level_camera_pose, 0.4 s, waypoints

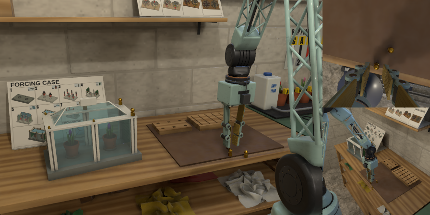R 285 473 1006, 0 100 0, 90 1 44, 32. Camera 550, 0 32 95, 100 -1 0
R571618501500600500590501544032

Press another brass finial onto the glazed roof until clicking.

R571621501500600500590500544032
